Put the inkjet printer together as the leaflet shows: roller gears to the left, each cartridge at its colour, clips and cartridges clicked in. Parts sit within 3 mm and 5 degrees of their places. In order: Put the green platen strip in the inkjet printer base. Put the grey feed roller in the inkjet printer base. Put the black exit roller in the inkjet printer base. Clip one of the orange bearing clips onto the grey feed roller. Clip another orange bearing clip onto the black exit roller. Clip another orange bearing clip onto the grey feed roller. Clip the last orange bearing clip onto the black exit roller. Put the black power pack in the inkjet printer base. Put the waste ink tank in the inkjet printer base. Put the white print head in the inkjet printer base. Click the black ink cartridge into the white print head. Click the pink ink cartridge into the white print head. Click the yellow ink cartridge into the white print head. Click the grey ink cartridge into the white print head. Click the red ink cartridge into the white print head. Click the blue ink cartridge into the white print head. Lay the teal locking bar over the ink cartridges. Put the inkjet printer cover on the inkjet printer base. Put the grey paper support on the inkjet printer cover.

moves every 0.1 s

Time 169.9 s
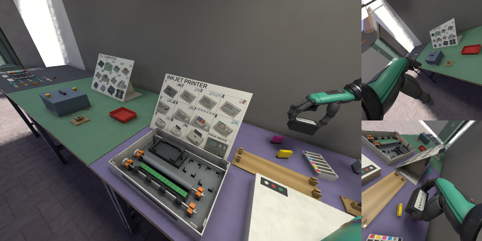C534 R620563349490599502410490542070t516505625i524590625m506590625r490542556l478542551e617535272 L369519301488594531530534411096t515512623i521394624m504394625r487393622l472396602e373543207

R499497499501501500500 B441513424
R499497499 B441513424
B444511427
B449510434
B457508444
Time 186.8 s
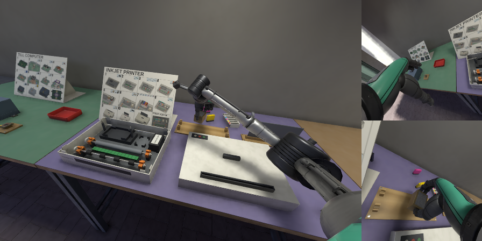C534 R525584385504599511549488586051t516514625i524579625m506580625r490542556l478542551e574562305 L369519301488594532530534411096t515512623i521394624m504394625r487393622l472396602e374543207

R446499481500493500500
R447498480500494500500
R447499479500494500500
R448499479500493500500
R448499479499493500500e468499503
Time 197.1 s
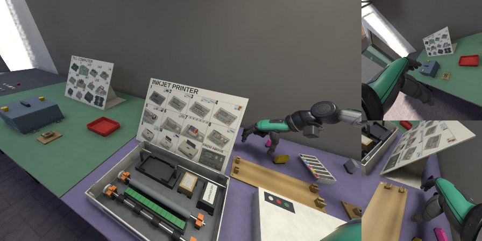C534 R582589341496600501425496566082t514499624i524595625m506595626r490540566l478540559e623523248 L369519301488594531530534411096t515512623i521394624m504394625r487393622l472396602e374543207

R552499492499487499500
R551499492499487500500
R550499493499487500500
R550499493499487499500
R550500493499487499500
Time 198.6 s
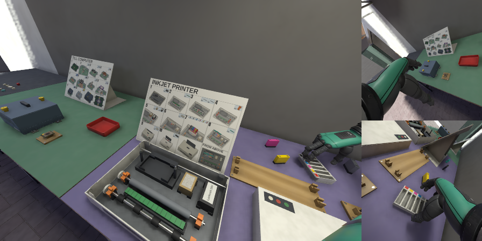C534 R643596333498600498402499517082t514499624i524595625m506595626r490540566l478540559e619540268 L369519301488594532530534411096t515512623i521394624m504394625r487393622l472396602e374543207

hold
R500499500
hold
R500506499
R501517498500500501500
R501521498
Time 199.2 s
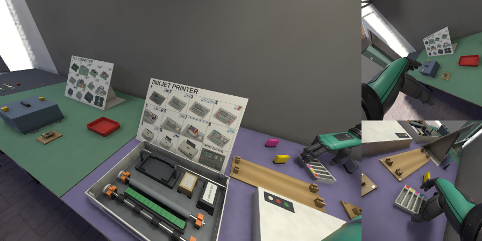C534 R643600332498600498402499517082t514499624i524595625m506595626r490540566l478540559e619540268 L369519301488594532530534411096t515512623i521394624m504394625r487393622l472396602e374544208

R500516499
R500507499
hold
R500499500
Rt501503500i500497500m500498500
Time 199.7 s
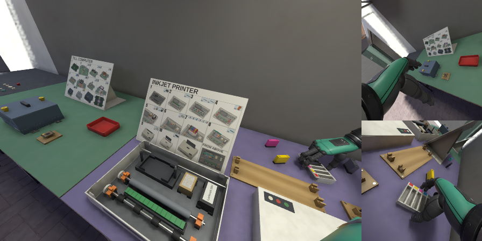C534 R643604332498600498402498517082t514499624i524595625m506595626r490540566l478540559e619542269 L369519301488594532530534411096t515512623i521394624m504394625r487393622l472396602e374544208

Rt501505500i500495500m500496500
Ri500495500m500496500
Rt500505500i500495500m500495500
Rt500505500i500495500m500495500
Ri500495500m500495500
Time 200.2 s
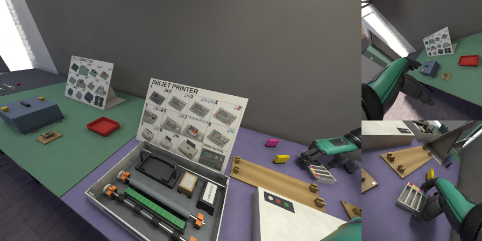C534 R643604332498600498402498517068t515505624i524588625m506589626r490540566l478540559e619542269 L369519301488594532530534411096t515512623i521394624m504394625r487393622l472396602e374544207

Rt500504500i500495500m500495500
Rt500504500i500499500m500495500
Rt499500500m500499500
Rt500509500i500496500m500496499r500500499
Rt501518499i499491500m500492499r500500497l501500498
Rt502525497i499488499m500489497
Rm500489498r500500497l501501497
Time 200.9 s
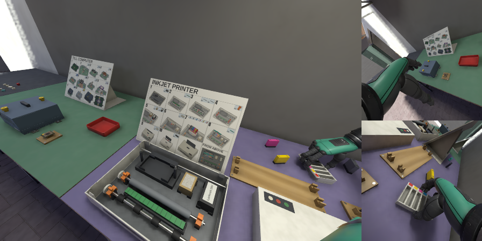C534 R643604332498600498402498517061t515509624i524585625m506585625r490540563l479540558e619542269 L369519301488594532530534411096t515512623i521394624m504394625r487393622l472396602e374543207

Rt502524497i499487499m499487498r500500497
Rt501524497l501500498
Rr500500497l500500498
hold
Rm500488498r500501497l500500498
hold
Rr500501498l500501498
R499499500
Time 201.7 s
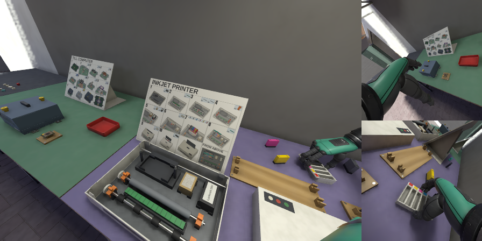C534 R643604332498600498402498517061t515509624i524585625m506585625r490541557l478541553e619542269 L369519301488594532530534411096t515512623i521394624m504394625r487393622l472396602e374544207

hold
Rr500501499l500501499
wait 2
R500475500r500501499
R499452500
R496439499
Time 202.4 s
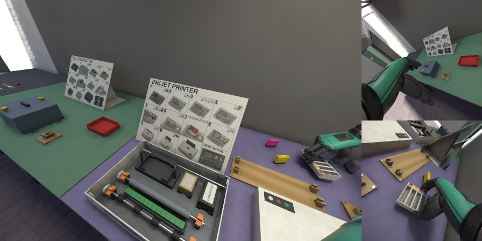C534 R642595332498600498402498517061t515509624i524585625m506585625r490542556l478542551e620539267 L369519301488594531530534411096t515512623i521394624m504394625r487393622l472396602e374543207

R491441497
R483444495
R475449493
R465457491
R457465488e506488469
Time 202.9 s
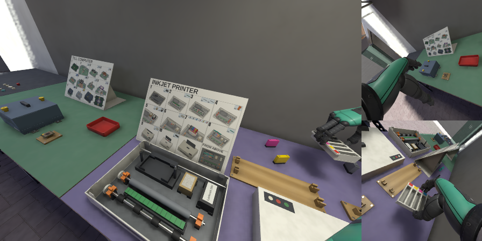C534 R634570330499600498401499517061t515509624i524585625m506585625r490543556l478542551e623531256 L369519301488594531530534411096t515512623i521394624m504394625r487393622l472396602e374543207

R450477486
R446486485
R444493484
R443496484
R443498484
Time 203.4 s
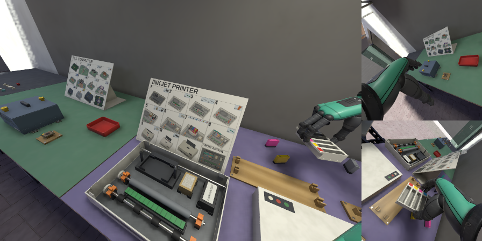C534 R605562321499600498401500517061t515509624i524585625m506585625r490543556l478542551e624526241 L369519301488594531530534411096t515512623i521394624m504394625r487393622l472396602e374543208

R443499485
R443499486500499502500
R442499487500498502500
R442499489500492501500
R441499491501485501500
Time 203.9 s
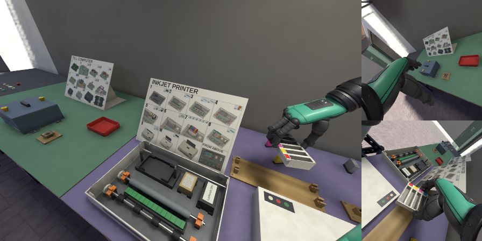C534 R575562314499600498401500512061t515509624i524585625m506585625r490543556l478542551e624525238 L369519301488594532530534411096t515512623i521394624m504394625r487393622l472396602e374543208

R441499495500481501500
R441499497500481501500
R441499499500481501500
R441499500500481501500
R441499503500481501500
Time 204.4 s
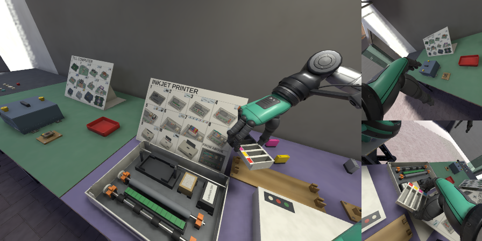C534 R545562312500600497402499478061t515509624i524585625m506585625r490543556l478542551e621534263 L369519301488594532530534411096t515512623i521394624m504394625r487393622l472396602e374543207

R441498505500482501500
R441498507501482501500e459527564
R441498508501482500500e451521559
R441500507501481500500e445515553
R441502507500481500500e442512545
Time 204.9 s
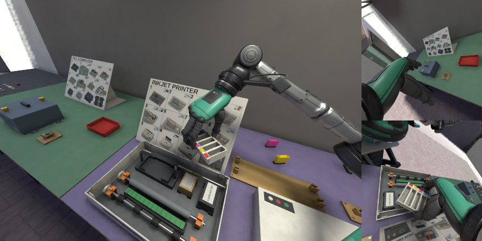C534 R515562316500600498415499447061t515509624i524585625m506585625r490543556l478542551e599547295 L369519301488594532530534411096t515512623i521394624m504394625r487393622l472396602e374544207

R443509507500481500500e443510536
R446515508501481501500
R452526507501481501500
R459536505501482501500
R470546504501482500500
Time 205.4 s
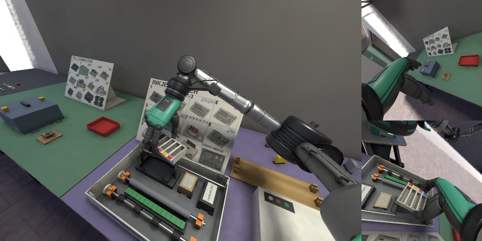C534 R488573320501600498437499422061t515509624i524585625m506585625r490543556l478542551e570552309 L369519301488594531531534411096t515512623i521394624m504394625r487393622l472396602e374543207

R481550503501482501500
R491543501501486501500
R497531500501491501500
R500515500e499503499
R501504500500499500500
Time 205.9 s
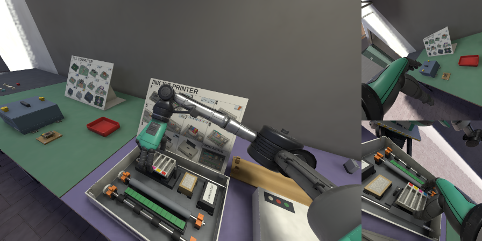C534 R483592321500600499455499411061t515509624i524585625m506585625r490543556l478542551e562559309 L369519301488594532530534411096t515512623i521394624m504394625r487393622l472396602e374543207

hold
hold
R500499500
R500501500501500500500
R500503499
R500504499
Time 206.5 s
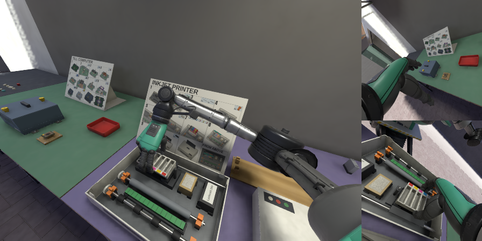C534 R483593321501600499455500411061t515509624i524585625m506585625r490543556l478542551e562559309 L369519301488594532530534411096t515512623i521394624m504394625r487393622l472396602e374544207

R500504500501501500500
R500505500
R500505499
R500505499
R500504500
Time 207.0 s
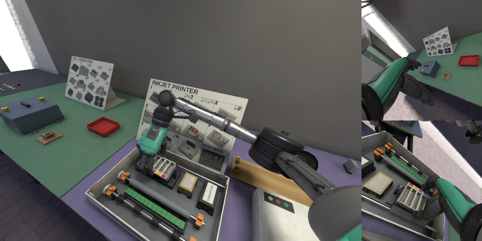C534 R483596321501600500454501411061t515509624i524584625m506585625r490543556l478542551e563560308 L369519301488594532530534411096t515512623i521394624m504394625r487393622l472396602e374544207

R500504500
R500504500
R500505500
R500503500
Rt500523497m500489498
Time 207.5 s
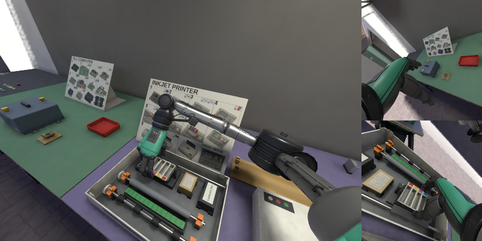C534 R483599321501600500455500411061t515509624i524584625m506585625r490543556l478542551e563561308 L369519301488594532530534411096t515512623i521394624m504394625r487393622l472396602e374544207

R500500499t500511499i500494500m500495499
Rt501500500i500501500m500500501
Rt500499500m500501500
R500500500t500499500i500502500m500502500
Rt500499500i500502500m500502500
Rt500498500i500504500m500504500
Rt500496500i500504500r500498503l500499501
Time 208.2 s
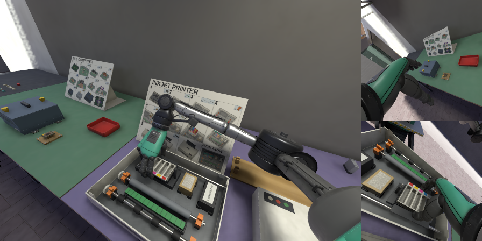C534 R483599321501600500454501411067t515505624i524588625m506588626r490543556l478542551e563562308 L369519301488594532530534411096t515512623i521394624m504394625r487393622l472396602e374544207

Rt500497500r500498506l501497503
Rt500499500r500499505l501497505
Rr500500503l501499505
Rr500500502l500500504
Rr500500502
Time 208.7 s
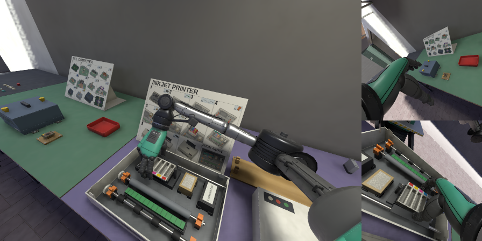C534 R483599321501600500454501411072t515503624i524590625m506590625r490541562l479539557e563562308 L369519301488594532530534411096t515512623i521394624m504394625r487393622l472396602e374544207

Rr500500502l500500502
Rr500500502
Rr500500502
R500493500r500500502
R500483500
R500469500500504499500
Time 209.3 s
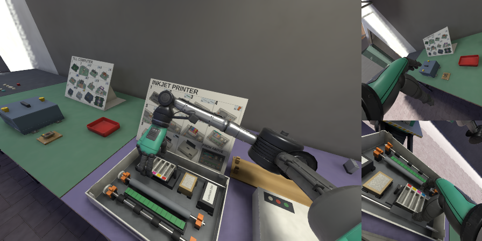C534 R483595321501600500454501411072t515503624i524590625m506590625r490541565l478539559e563561308 L369519301488594532530534411096t515512623i521394624m504394625r487393622l472396602e374544207

R501457500499511498500
R503449502498516497500e507480504
R505447504497518497500e508478504
R510449507497518497500e510479502
R516452510497518498500e513481500
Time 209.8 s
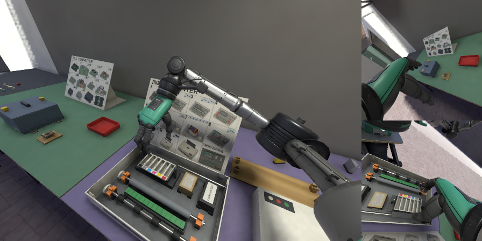C534 R486570323505600496431501428072t515503624i524590625m506590625r490541566l478539559e566551310 L369519301488594532530534411096t515512623i521394624m504394625r487393622l472396602e374544207

R525458515497518498500
R533467519497518498500
R539478524497518498500
R543489527496518498500
R545496528496518498500
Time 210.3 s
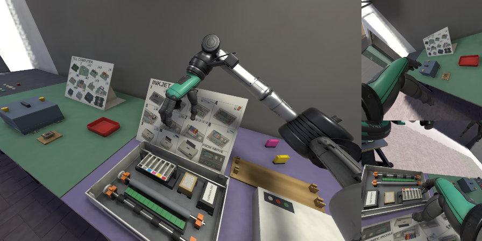C534 R504558334506599488411499454072t515503624i524590625m506590625r490541566l478539559e578545308 L369519301488594532530534411096t515512623i521394624m504394625r487393622l472396602e374544207

R545498527496518498500e528497488
R539499523497516498500
R529499517498512499500
R517499510499507499500
hold
